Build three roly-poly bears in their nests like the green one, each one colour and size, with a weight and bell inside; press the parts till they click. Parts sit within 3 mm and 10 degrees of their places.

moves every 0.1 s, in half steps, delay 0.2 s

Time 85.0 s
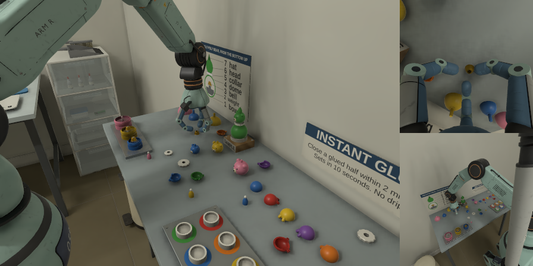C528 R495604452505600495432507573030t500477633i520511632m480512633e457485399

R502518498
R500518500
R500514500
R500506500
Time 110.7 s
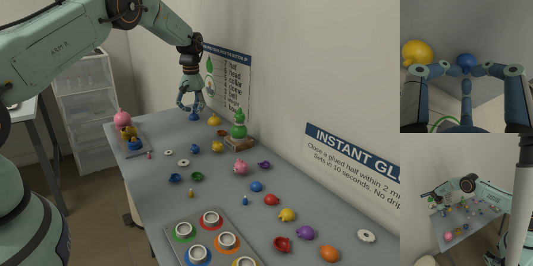C528 R489601485500600500432500573016t500484632i514508632m486508632e453504413

Rt500502500i497498499m503498499
Rt500498502i503502503m498501503
Rt500503501i498499502m502499502
Rt500504501i497499502m503499502
Rt500505500i496498500m504498500
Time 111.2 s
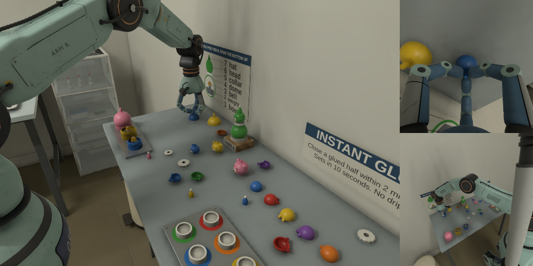C528 R489602485500600500432500573012t500485632i512507632m488507632e453504413

Rt500505500i495497500m505497500
Rt500500499i499499499m501499499
Rt500502498i496498497m504497497
Rt500504496i493496493m507496493
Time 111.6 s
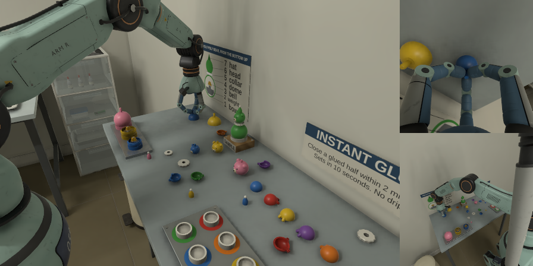C528 R489602485500600500432500573005t500490633i509505634m491505634e453504413

Rt500506496i491495493m509495493
hold
Ri492496495m508496495
hold
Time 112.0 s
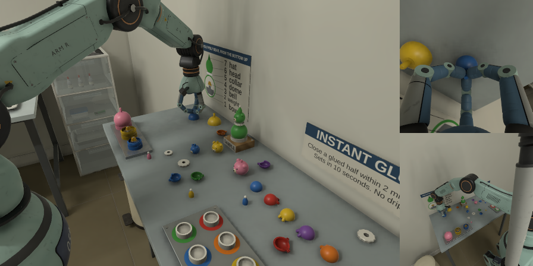C528 R489602485500600500432500573003t500490631i508505632m492504632e453504413

hold
R500494500
R500486500
R498478500
R497472496
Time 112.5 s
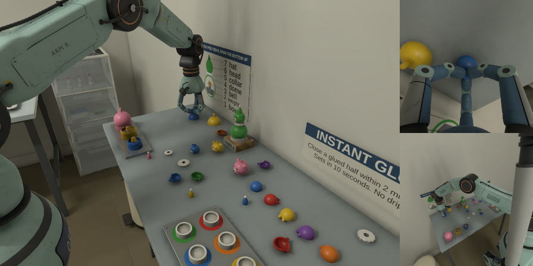C528 R489601485500600500432500573003t500490631i508505632m492505632e453504413

R490464485
R478462471
R463466453
R451474438
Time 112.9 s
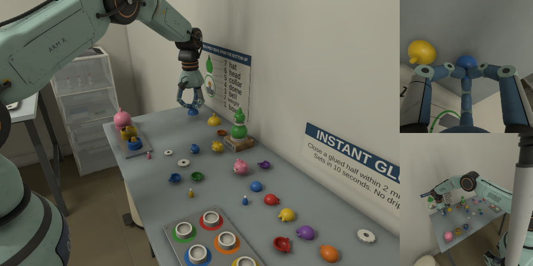C528 R486594481500600500432500573003t500490631i508505632m492505632e452495410

R444482427
R439488422
R437492422
R434492418
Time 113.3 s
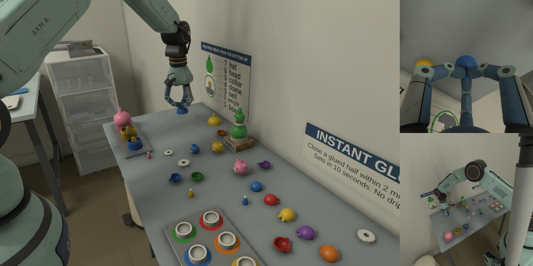C528 R476590468501600501432500573003t500490631i508505632m492505632e446478400

R434492418
R436494420
R436494420
R438494420
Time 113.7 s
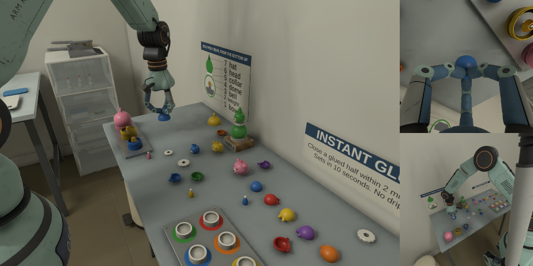C528 R462588451501600501432500573003t500490631i508505632m492505632e439465389

R446496429
R451498440
R466498458
R480498474
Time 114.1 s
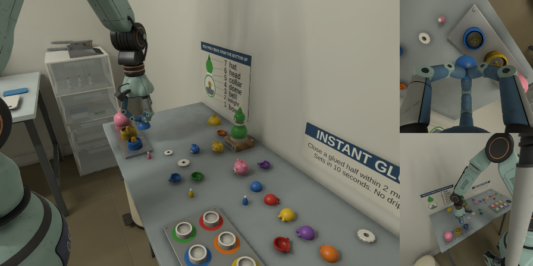C528 R450587434501600501432500573003t500490631i508505632m492505632e434457379

R490500487
hold
hold
hold
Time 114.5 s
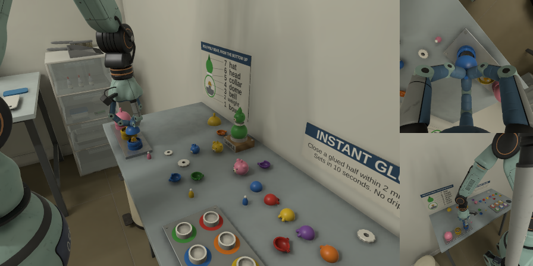C528 R446587429500600500432500573003t500490631i508505632m492505632e433456377

R500514498
R500526498
R500526500
R498520500
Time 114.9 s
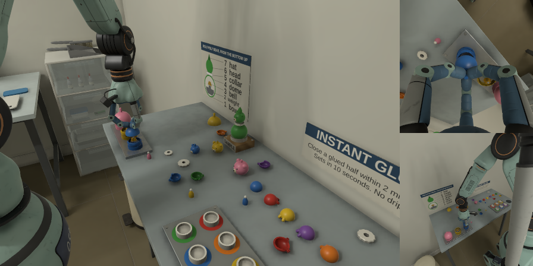C528 R446590429500600500432500573003t500490631i508505632m492505632e433457379

R498516498
R500514500
R500514500
R500514500
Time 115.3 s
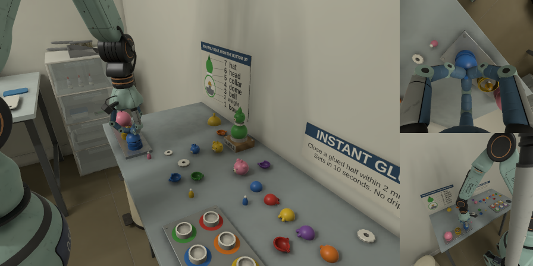C528 R445594429500600500432500573003t500490631i508505632m492505632e434459381

R500512500
R500510500
hold
hold
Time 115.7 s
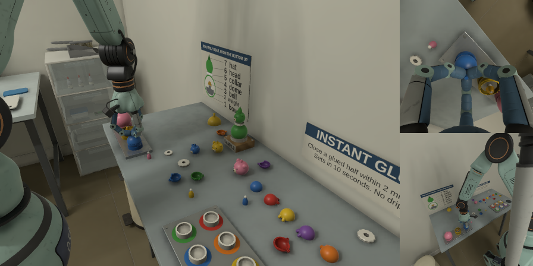C528 R445595429500600500432500573003t500490631i508505631m492505632e435460383

R500504498t500504498i495496496m506496496
R500500498t500501499i498499499m502499499
Rt500499500i501500500m499500500
R500498500t500497500i502502500m497502500
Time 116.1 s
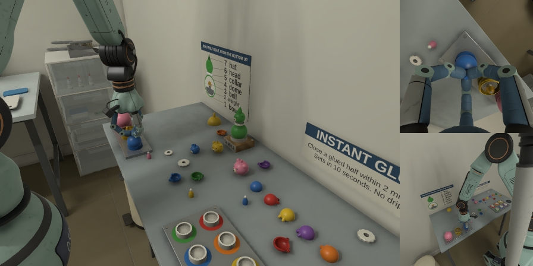C528 R445595429500600500432500573004t500489631i508505632m492505632e435459382

Rt500495500i504502500m496502500
R500496500i503502500m497502500
R500492500t500498500i503502500m497502500
R500486500t500497501i505503501m496503501
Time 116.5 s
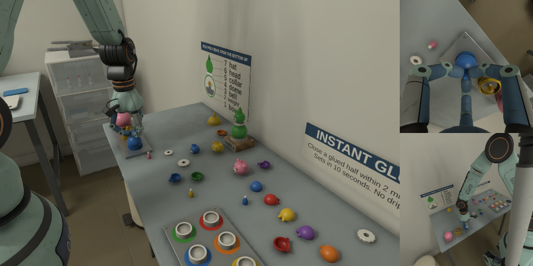C528 R445595428500600500432500573012t500485631i512507632m488507632e435459382

R500480500t500497501m496502501
R500476500t500497501
R509478507
R520482515500498500500
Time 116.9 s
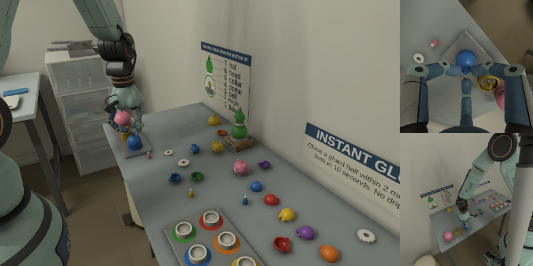C528 R445591428500600500432500573020t500482632i516509633m484509633e434457379

R538490527
R554496539500498500500
R569502549500498500500
R578508554500496500500
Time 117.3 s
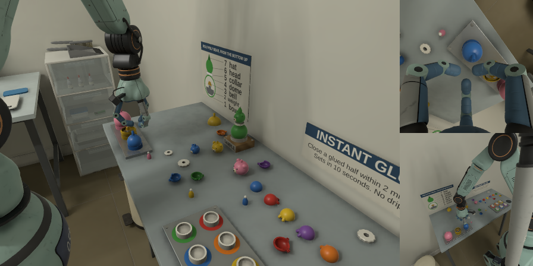C528 R453588434500600500431500572021t500481632i516509633m484509633e436459381

R583512557500496500500
R583512557500498500500
R581514558500498500500
R583514557502496500500
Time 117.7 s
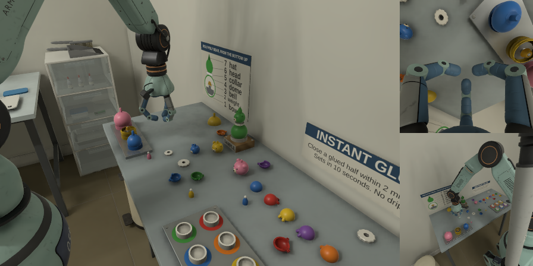C528 R471590447499600499429500571021t500481632i516509633m484509633e444468389

R583516557502496498500
R583516557
R581516558502498498500
R581514558502496500500
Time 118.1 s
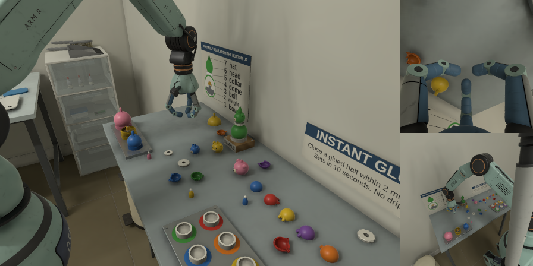C528 R491594461499600499428500569021t500481632i516509633m484509633e453481398

R572512551
R563512544502498498500
R545508530502498498500
R527504520
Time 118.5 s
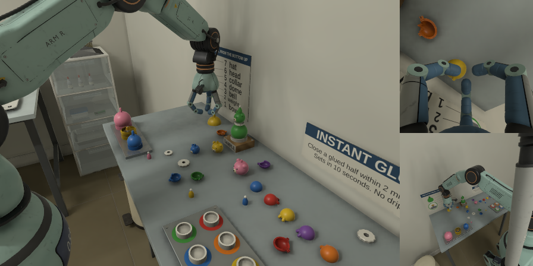C528 R505596471499600500426500567021t500481632i516509633m484509633e461498405

R512502511
hold
hold
R500498500
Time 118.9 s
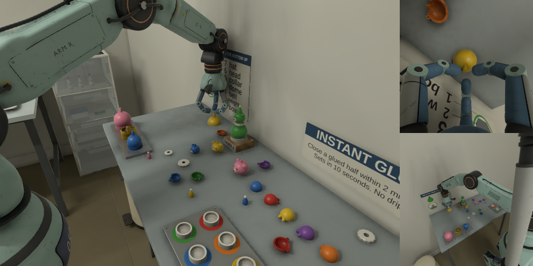C528 R508597473499600500426500567021t500481632i516509633m484509633e462503407

hold
hold
R502504500
R504510499m501500500
R504516499t500503499i497498498m504498498
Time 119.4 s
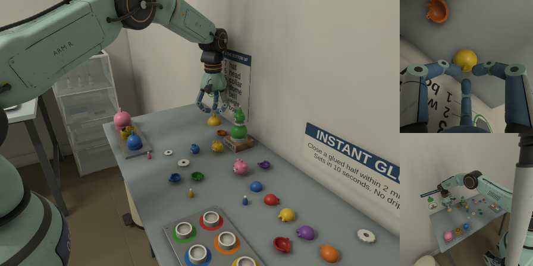C528 R508597473500600500426500567021t500481632i516509633m484509633e462503407

R502518500t500503500i497499500m502499500
R500516500t500502499i497498498m503498498
R500512500t500499500i500500501m500500501
R500506500t500502499i497498498m503498498
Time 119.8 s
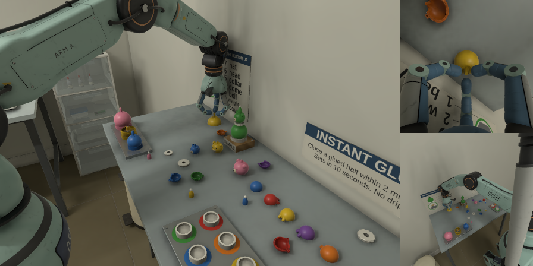C528 R509600473500600500426500567016t500484632i514508632m486508632e463505407

R500502500t500499501i501500501m499501501
Rt500501500i498499499m502499499
Rt500504501i497498501m503498501
hold
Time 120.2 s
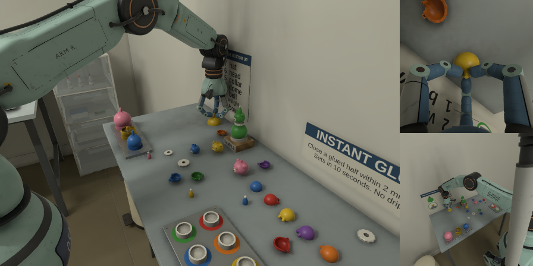C528 R509601473500600500426500567014t500484632i513507632m488507632e463506407

Rt500504501i497498501m503498501
Rt500505500i496498500m504498500
Rt500505500i496498500m504498500
Rt500501499i498499499m502499499
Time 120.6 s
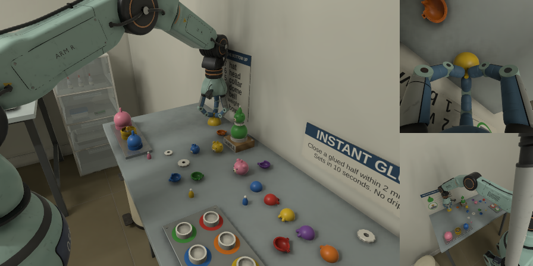C528 R509601473500600500426500567005t500490633i509505633m491505633e463506407

Rt500502497i495497496m505497496
Rt500505495i492495493m508495493
Rt500506495i491495493m509495493
Ri492496494m508496494
hold
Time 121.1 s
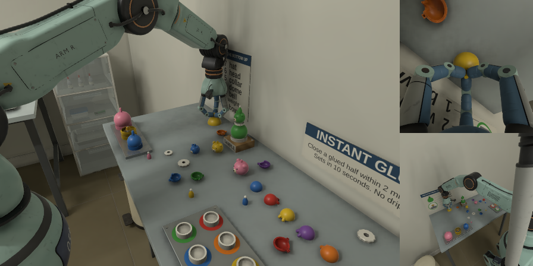C528 R509601473500600500426500567003t500490632i508505632m492504632e463506407

Rt500505497
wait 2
R500494500
R500486500
R498478500
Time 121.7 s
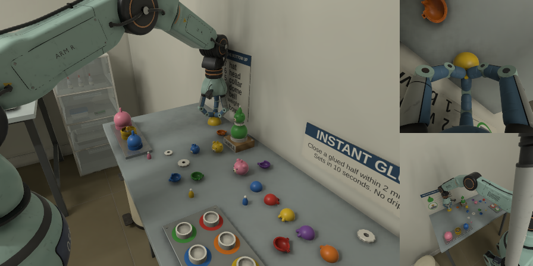C528 R509600473500600500426500567003t500490632i508505632m492504632e463505407

R496470499
R483464494
R468462488
R447468479
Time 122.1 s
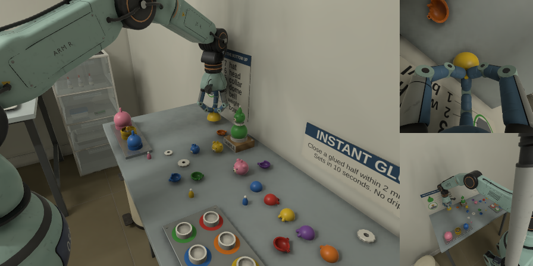C528 R507595473500600500426500567003t500490632i508505632m492504632e461501406

R430474473
R419482469498500500500
R411488468
R409490468
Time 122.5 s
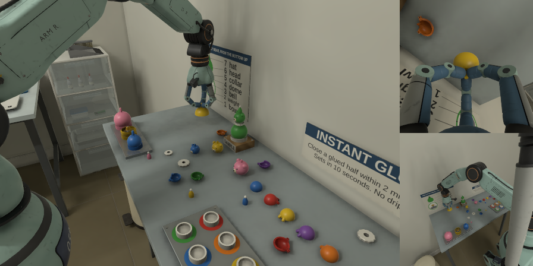C528 R493589467500600500426500567003t500490632i508505632m492504632e454485401

R409492466
R411492466
R411492466
R409494466
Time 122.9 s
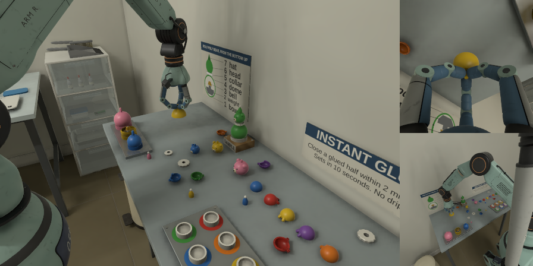C528 R470587459500600500426500567003t500490632i508505632m492504632e445473395

R409494466
R409494466
R412494466
R421494470
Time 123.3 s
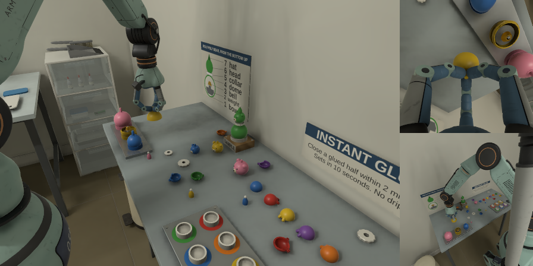C528 R453586452500600500426500567003t500490632i508505632m492504632e436464390

R432496475
R451498483
R472498488
R487498496
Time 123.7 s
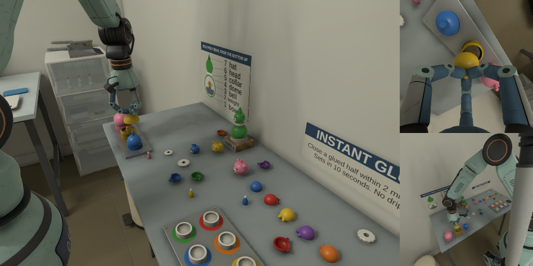C528 R437585446500600500426500567003t500490632i508505632m492504632e430460386

hold
hold
hold
R500516500
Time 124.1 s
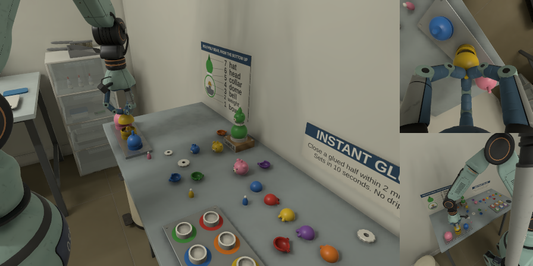C528 R436584446500600500426500567003t500490632i508505632m492504632e429459386

R500528500
R500528502
R500520500
R500516500
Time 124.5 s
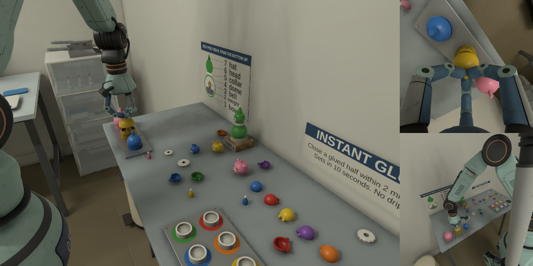C528 R436589446499600499426500567003t500490632i508505632m492504632e430462388

R500514500
R500514500
R500514500
R500512500
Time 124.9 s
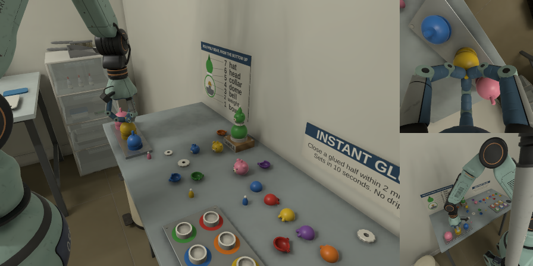C528 R436592446499600499426500567003t500490632i508505632m492504632e431463390

R500510500
R500510500
hold
hold
R498504500t500503498i494496496m506496496
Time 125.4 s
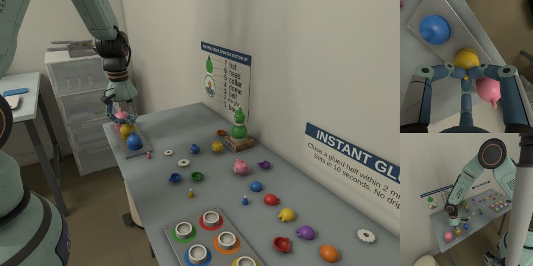C528 R436593446500600500426500567003t500490631i508504631m492504631e431463391

R498500500t500501500i498499499m502499499
R500498500t500499500i501501500m499501500
Rt500497500i503502500m497502500
R500498500t500496500i504502500m496502500
R500496500
R500492500t500498500i502502500m497502500
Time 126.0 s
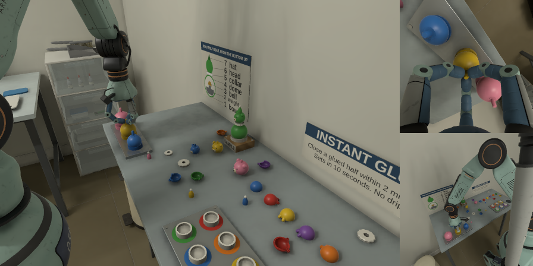C528 R436593446500600500426500567009t500487632i511506631m490506631e431463391

R500486500t500494501i505503501m494504501
R500482500t500489501i510506501m490506501
R502482498500498500500
R513486490500494500500
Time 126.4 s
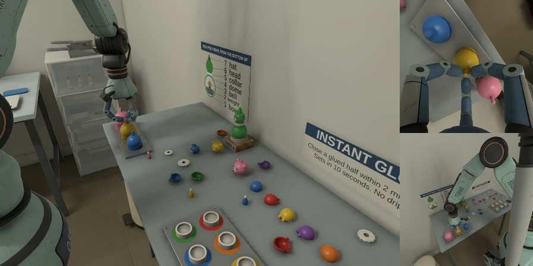C528 R436590446500600500426500567023t500480633i517509632m483510632e430462389

R528492482500488500500
R544496470500482500500
R559498460500476500500
R570500450500470500500
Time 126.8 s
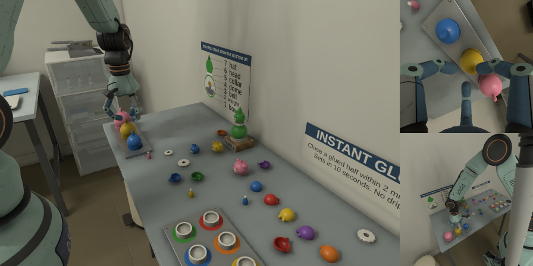C528 R442588442500600500420500560035t500474633i522513632m478513632e432460385

R575502447500468500500
R579512447500468500500
R576524449500468498500
R568538452500472498500
